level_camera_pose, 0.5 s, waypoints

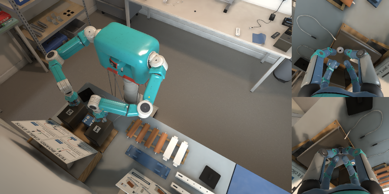R -496 1141 653, 0 100 0, 94 0 -35, 14, tips 0 -14 123, 15 0 123, 0 14 123, -15 0 123. L -279 1119 521, 1 100 0, 68 0 -73, 30, tips 0 22 123, 22 0 123, 0 -22 123, -22 0 123. Base. Camera 1337, 1 85 53, 100 -2 0
R376785413500600500594500465014t500500500i500500500m500500500r500500500 L430780380501600500568500427030t500500500i500500500m500500500r500500500 B500500500

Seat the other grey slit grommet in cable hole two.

R376787413500600500594500465000t500501500i498500500m500499500r502500500
